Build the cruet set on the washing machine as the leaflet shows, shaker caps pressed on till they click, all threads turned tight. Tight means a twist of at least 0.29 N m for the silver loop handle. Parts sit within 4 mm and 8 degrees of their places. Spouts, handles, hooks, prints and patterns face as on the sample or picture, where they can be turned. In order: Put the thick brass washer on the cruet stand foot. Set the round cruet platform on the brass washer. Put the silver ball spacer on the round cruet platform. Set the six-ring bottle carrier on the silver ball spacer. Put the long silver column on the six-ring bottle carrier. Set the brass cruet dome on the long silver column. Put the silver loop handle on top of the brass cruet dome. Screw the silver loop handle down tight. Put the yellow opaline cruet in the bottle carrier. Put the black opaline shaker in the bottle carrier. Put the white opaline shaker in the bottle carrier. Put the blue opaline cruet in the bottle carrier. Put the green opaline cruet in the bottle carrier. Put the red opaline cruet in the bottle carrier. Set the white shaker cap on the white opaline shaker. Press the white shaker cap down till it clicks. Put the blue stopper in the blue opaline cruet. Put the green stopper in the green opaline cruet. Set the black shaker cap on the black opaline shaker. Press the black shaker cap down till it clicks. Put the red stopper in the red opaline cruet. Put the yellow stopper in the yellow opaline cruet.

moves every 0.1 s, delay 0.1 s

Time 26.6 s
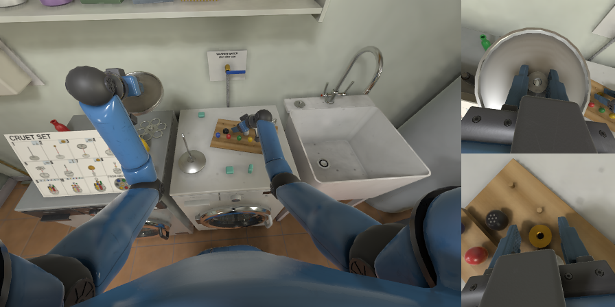C556 R507677415456576548573500568057e543632308 L420586374486558580598499517029e432628302

R500500500500500500460
R500500500500500500463
hold
R500499500
R499492500
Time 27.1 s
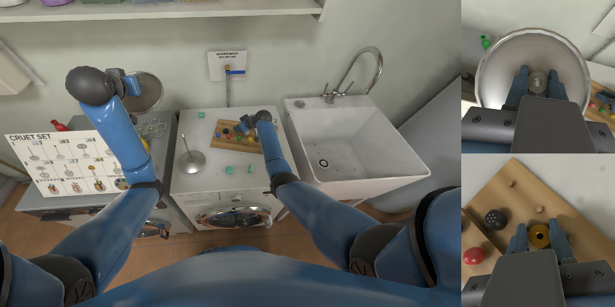C556 R507677415456576548573500568033e543631308 L420586374486558580598499517029e432628302

R497484499501499500500
R489477496501497501500
R480471492501495501500
R470465487502492502500
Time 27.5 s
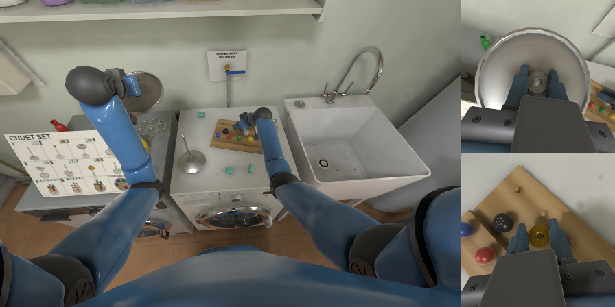C556 R505671415454575548572500569033e543632307 L420586374486558580598499517029e432628302

R463462482503489502500
R460460478503488502500
R460459475503488502500
R462460471503487502500
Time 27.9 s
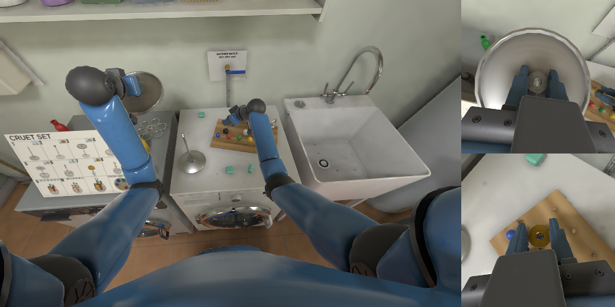C556 R490655407446572543561498579033e538632306 L420586374486558580598499517029e433628302

R463461467503487502500
R465462464503487501500
R466464462503486501500
R467467459502485500500
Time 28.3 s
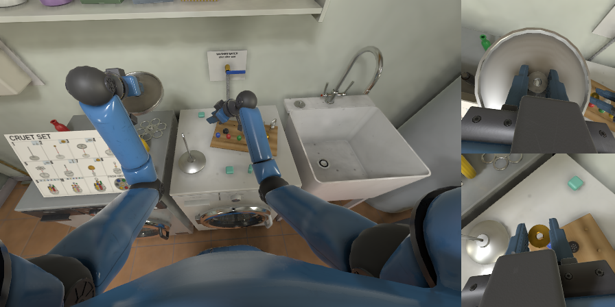C556 R473638393437569535545495589033e533632304 L420586374486558580598499517029e432628302

R466470457500485499500
R466475458498484497500
R467481460496484496500
R471487465496485496500
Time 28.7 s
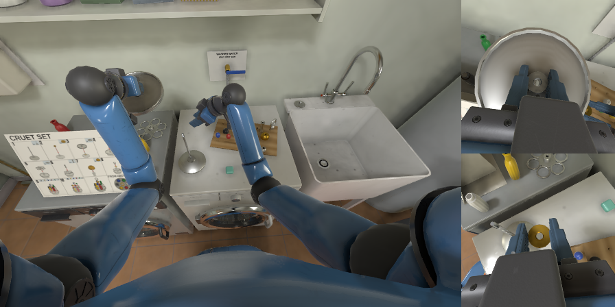C556 R459625375432570521523494597033e526631304 L420586374486558580598499517029e432628302

R478493471496488496500
R486499481496492497500
R493505490498495498500
R497504496
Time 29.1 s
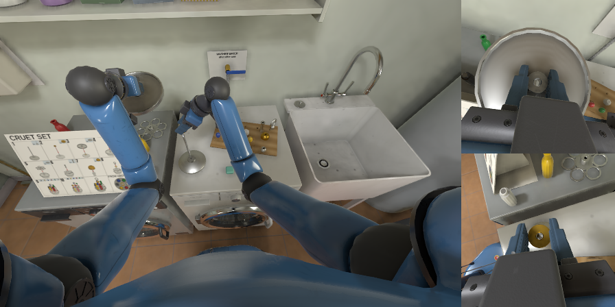C556 R449622362434575504505499600033e519627305 L420586374486558580598499517029e433628302

hold
hold
hold
R501504500499500500500
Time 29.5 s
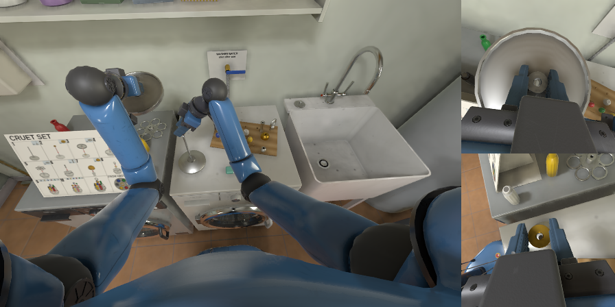C556 R448623361435576503503499600033e519627305 L420586374486558580598499517029e432628302

R502508500499501499500
R501510500
R500513500500500500500
R500522499
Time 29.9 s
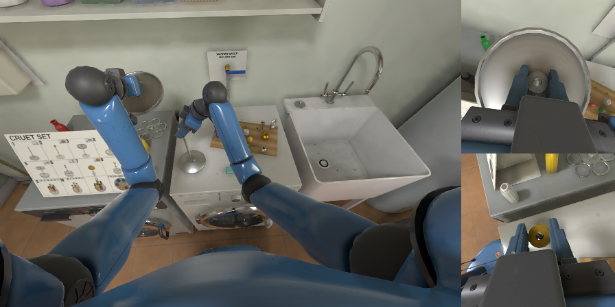C556 R448627361435576503504500600033e519628304 L420586374486558580598499517029e432628302

R501531499
R500537500
R500539500
R501540499
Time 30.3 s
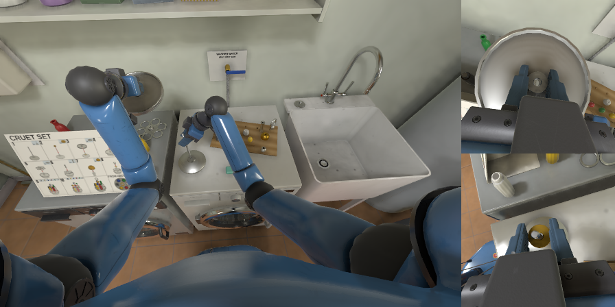C556 R448641361435576502504500600033e522632300 L420586374486558580598499517029e432628302

R501540499
R500539500
R500538500
R500533500
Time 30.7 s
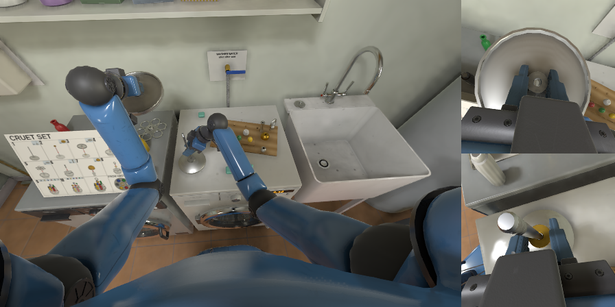C556 R448659361435576502504500600033e525637294 L420586374486558580598499517029e433628302

R501527499
R501518499
R500511500500500500511
R500505500
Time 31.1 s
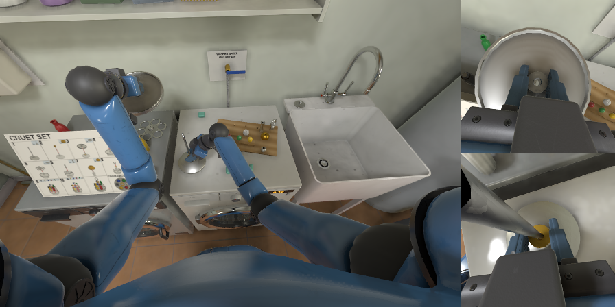C556 R448670361435576502504500600033e526639292 L420586374486558580598499517029e432628302

hold
hold
hold
hold
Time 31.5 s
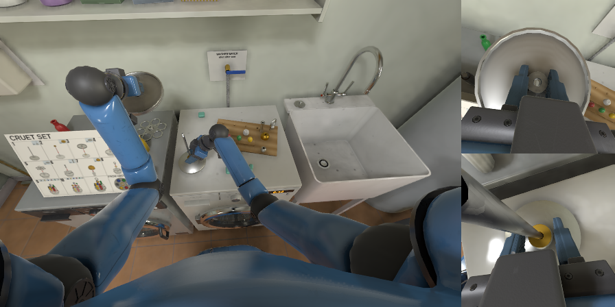C556 R448671361435576502504500600044e526639292 L420586374486558580598499517029e432628302

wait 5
R500499499
hold
hold
hold
R504493500 L505504499499501500500
R509488500500500500509 L512511498498502500500
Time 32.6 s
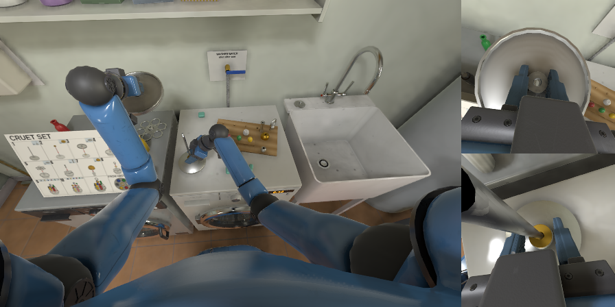C556 R448670361435576502504500600044e526639292 L420586374486558580599499517029e433628302

R517486504500502500500 L521520496496504499500
R526487508500505500500 L530528494494505499500
R537492515500508500500 L536535490492507499500
R546498520500511500500 L540539487492508500500
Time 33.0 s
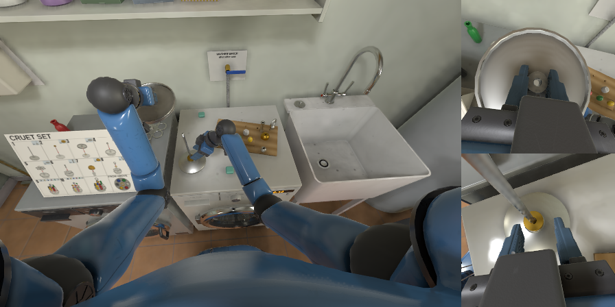C556 R457665364435576506509500600052e529640292 L430597372492564576599499511029e437632298

R552501522500513500500 L539538485492508500500
R555501521500514500500 L534535484492507500500
R556501518500514500500 L526530485493505500500
R557501515501514500500 L519524488495504500500
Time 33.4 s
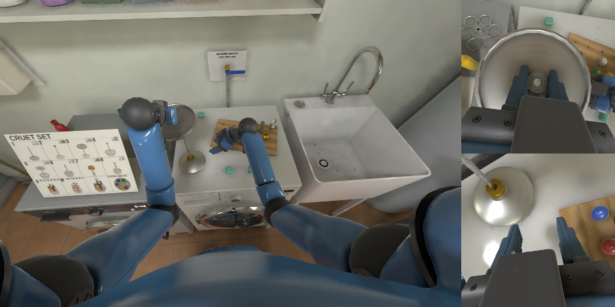C556 R480665373438576518529501596053e538643290 L446613366500573568600500500029e444639287

R557501512501515500500 L512518493497503500500
R558501509500515500500 L506512496
R559500506500515500500 L502506498
R559500504500515500500
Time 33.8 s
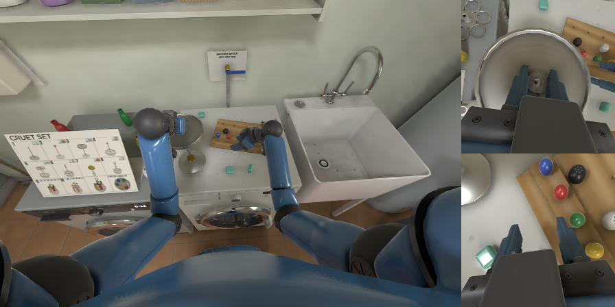C556 R506665379443576532549500587053e547646285 L451621363502576566600500497029e447643281

R556500500500515500500
R551499498500514500500
R542499496500511499500
R534499496500509499500
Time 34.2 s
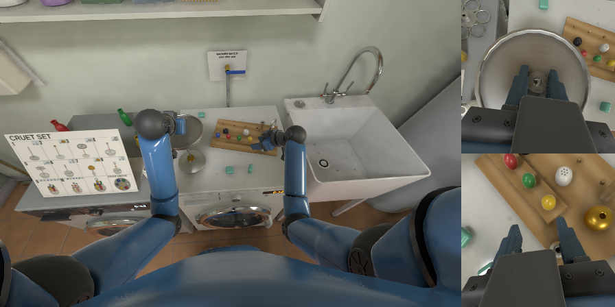C556 R530665379451575544567500574053e553648279 L451621363502575566600500497029e446643281

R524500497500507500500
R515500498500504500500
R506499498
hold
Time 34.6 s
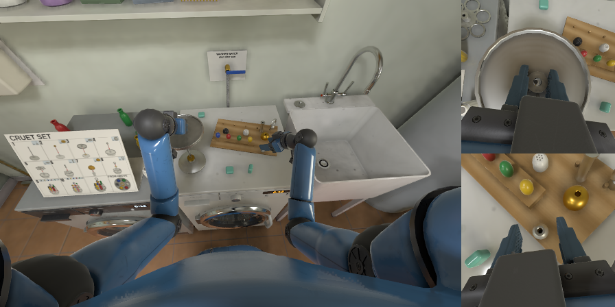C556 R540665378455575548573500568053e555649276 L451621363502575566600500497029e446643281

R500500500
R500500500
L500500499
L500504500500501500500
L500507501499501499500
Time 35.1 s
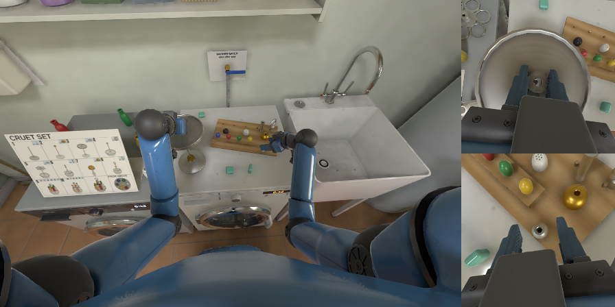C556 R540665377455576548573500568053e555649276 L451621363502575566600500497029e446643280

L500508500
L500507499
L500504499
hold
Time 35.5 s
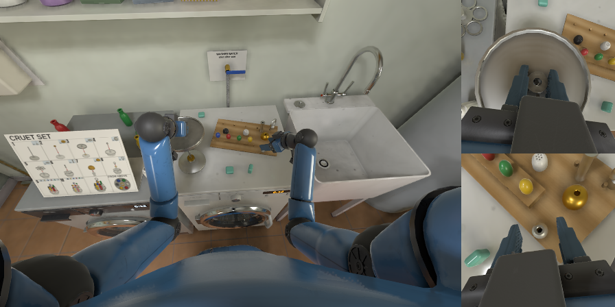C556 R540665377455576548573500568053e555649275 L451625363503576565600499496029e446644278

L500499499
hold
L500500499
L500507499
L500516499
L500527499
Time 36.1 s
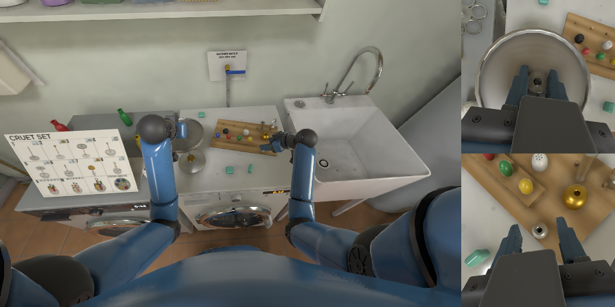C556 R540665377455576548573500568053e555649275 L451627363503576565600499496029e446645277

L500537499
L500542499
L500543499
L500542499
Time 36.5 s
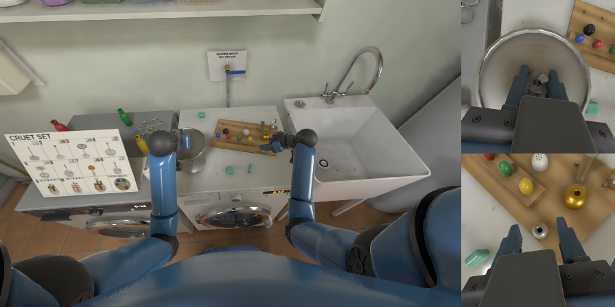C556 R540665377455576548573500568053e555649276 L451644364503576565600499496029e445649265

L500541499
L500537499500499501500
L500530499
L500521499500500500500
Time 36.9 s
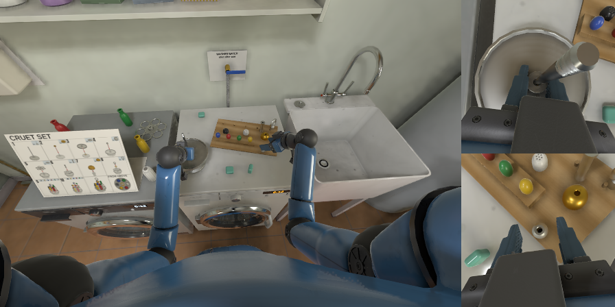C556 R540665377455576548573500568053e555649276 L451661364502576565600500497029e445652255

L500513499500500500510
hold
L500501499
hold
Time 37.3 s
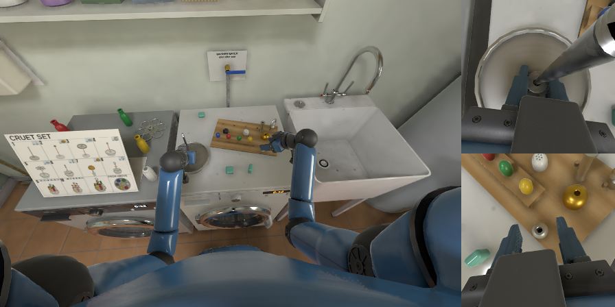C556 R540665377455576548573500568053e555649276 L451667363502576565600500497029e445652251

hold
hold
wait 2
R499507501 L500493496
R497515502500501500500 L499485492500500500513
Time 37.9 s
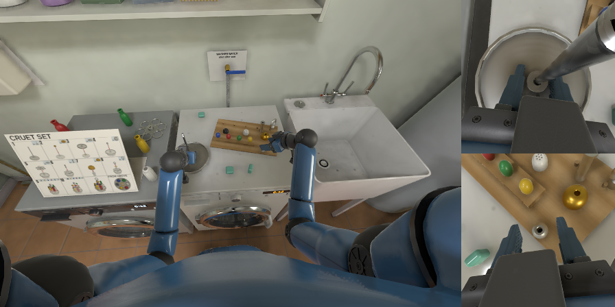C556 R540665377455576548573500568053e555649276 L451667363502576565600500497039e445652251

R496520502 L498475492498496502500
R496521503 L498465495496490505500
R497518503 L497456501496484507500
R498513502501500500460 L496452507498479507500
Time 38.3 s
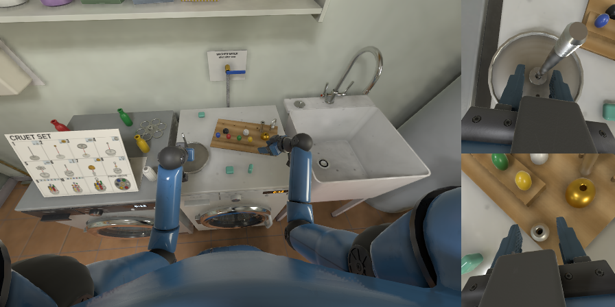C556 R538673379456576548574500568053e554650274 L450656361495578563600504504044e446652256

R499506501501500500460 L494457517502480507500
R500501500500500500460 L490464526506483507500
L482468537508486507500
R500499500500500500460 L476470545510487507500
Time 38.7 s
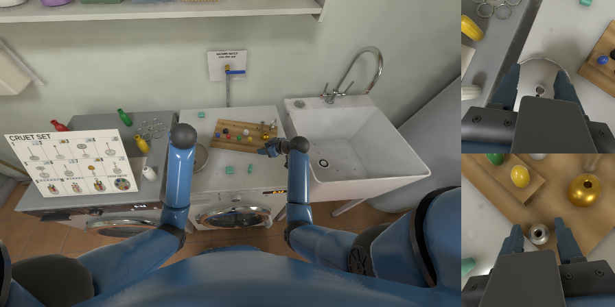C556 R537677379456575549574500568040e554650273 L447638367469574559594513532052e451646273

L472472549511487507500
R500500500 L470475550510489507500
L467483549508492506500
L464495547506494505500
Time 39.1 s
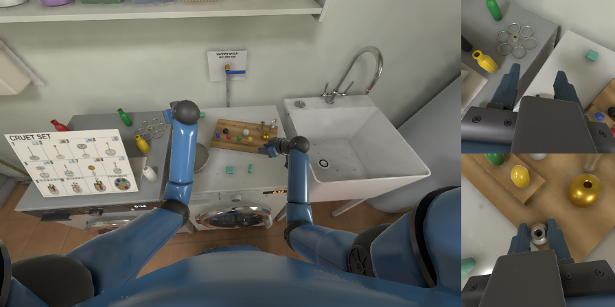C556 R538676379456575549574500568028e554650273 L435626388451562561584516551052e453638289

L462511542
R499499500 L461525537500500499500
R498493500 L461535529499501496500
R496485501 L462542523499501495500
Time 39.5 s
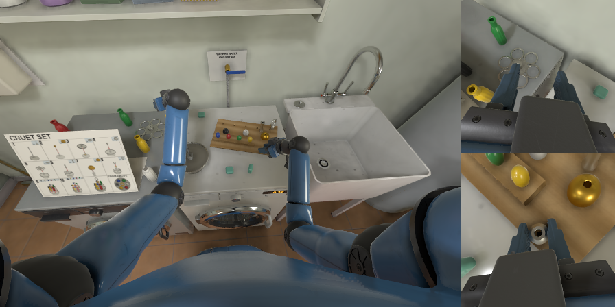C556 R538676379456575548574500568028e554650273 L419629407445557561581517557052e447631299

R489478502501498500500 L462545517498501494500
R480474503501496500500 L462546511498501492500
R468470504502494500500 L462544507500500491500
R458467504503492500500 L464542503500498491500
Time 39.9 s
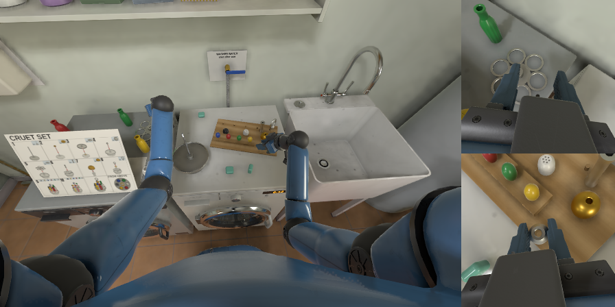C556 R532668380454575548572499570028e553649276 L402648415451564559582511556052e438628302

R453464501503491500500 L469536500500498492500
R452464498503491500500 L476528498501499494500
R452464496503491501500 L483519497501499496500
R453464493503492501500 L490512497500499497500
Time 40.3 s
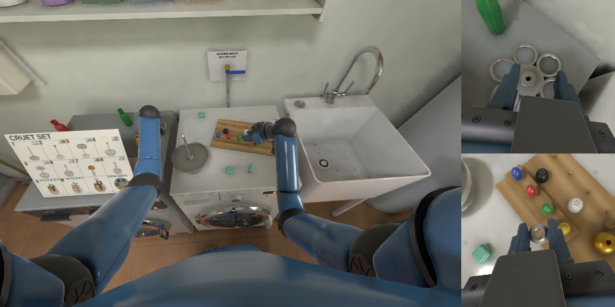C556 R513653380449573545562495578028e549646283 L388663416456568559581502558052e431626303

R453465489503492501500 L495505498
R453467487503491501500
R451469486501491501500
R450471485500492501500
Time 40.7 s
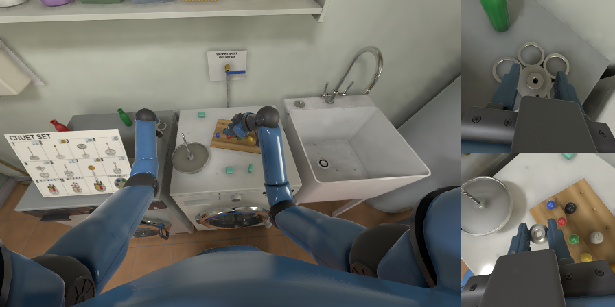C556 R492638376443571541552492585028e541643289 L385667415458569558581500559052e429626303

R449474484499491501500
R448477483497491500500
R450481483496492499500
R454485484496493498500
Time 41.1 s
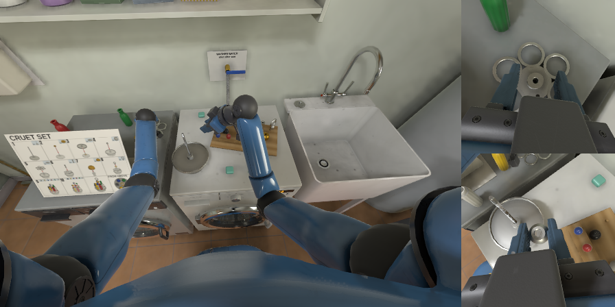C556 R469626369437571532540494591028e530637296 L385667415458569558581500559052e429626303

R461489486496494498500
R469493488496495499500
R481500492498496499500
R490504495499498499500
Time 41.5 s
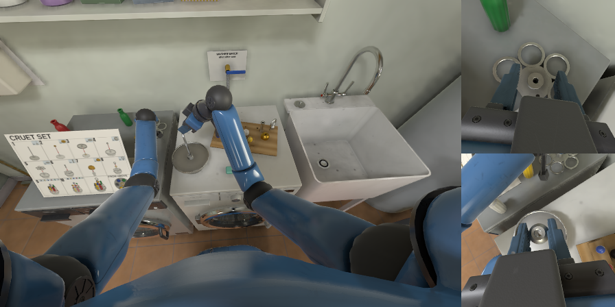C556 R451621363437575522532499595028e520631300 L385667415458569558581500559052e429626303

R496503498
hold
hold
R501504500
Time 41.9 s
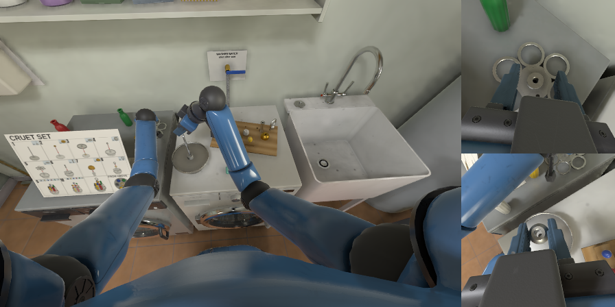C556 R448623362437576520530500595028e518631300 L385667415458569558581500559052e429626303

R500508500
R500511500
R501514500
R500524500
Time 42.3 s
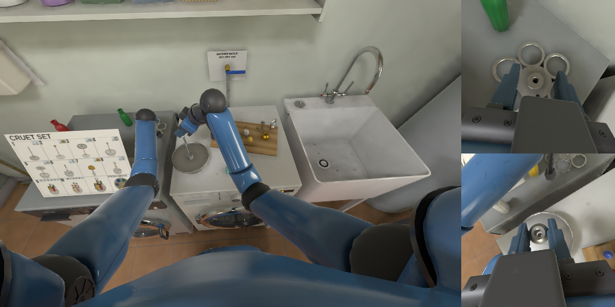C556 R449626362437575520530500595028e519632299 L385667415458569558581500559052e429626303

R500531500
R500537500
R500540500
R500541500500500500500
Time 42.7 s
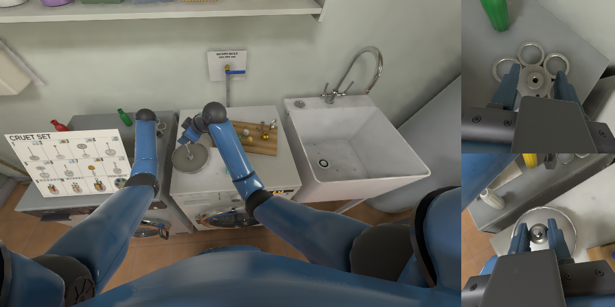C556 R449639362437576520530500595028e522636294 L385667415458569558581500559052e429626303

R500539500
R500534500
R500527500
R500519500
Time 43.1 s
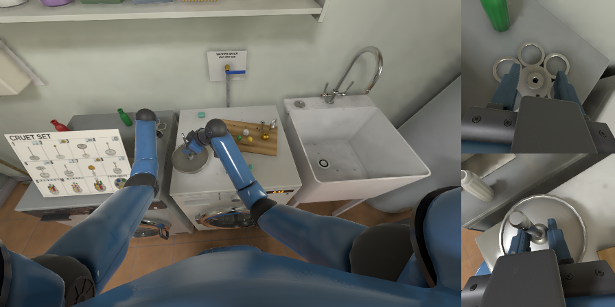C556 R449656362437575520530500595028e526641288 L385666415458569558581500559052e429626303

R500511500500500500511
R500505500
hold
hold
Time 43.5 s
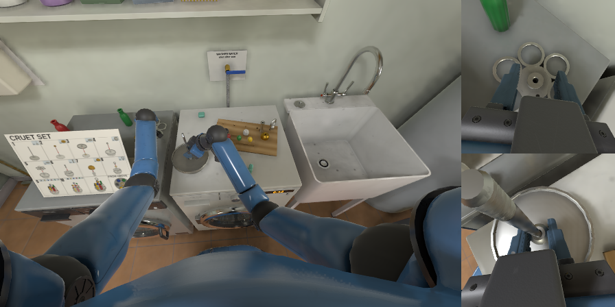C556 R449662362437575520530500596028e527642287 L385667415458569558581500559052e429626303

hold
hold
hold
hold
R503494499 L499506501
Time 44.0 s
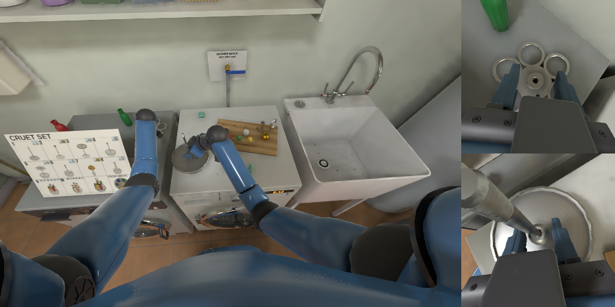C556 R449662362437576519530500596039e527642287 L385667415458569558581500559052e429626303

R508487498500500500506 L499514502500499500500
R515480497502502501500 L498519503
R521475499503505502500 L498520504
R529477508504511502500 L499515503
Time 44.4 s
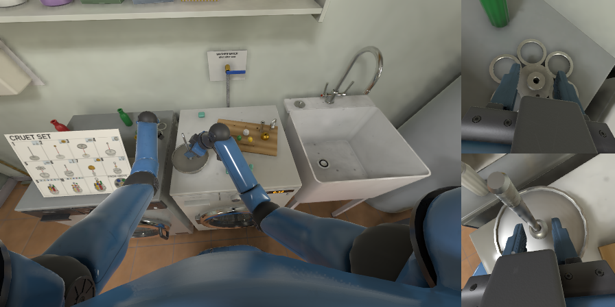C556 R452657361437575521531499595039e529642286 L385672416457570558580500560052e429624304

R536484519504517502500 L499510501500500500460
R540492530501521501500 L500505501500500500460
R543499538499523500500 L500501501500500500460
R545503542498523500500 L500500500500500500460
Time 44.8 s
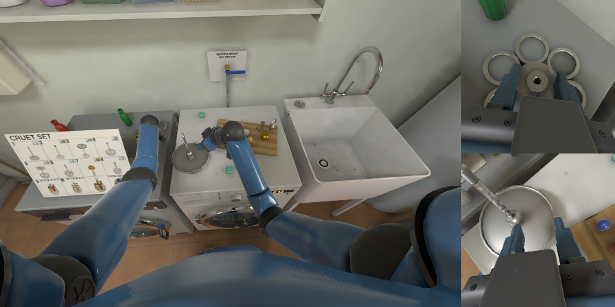C556 R467650369443572539552496585045e533645284 L384677417457570558580500560048e428622307

R546506541497522500500 L500500500500500500467
R548506538497522499500
R550505536498523499500
R551504533498522500500
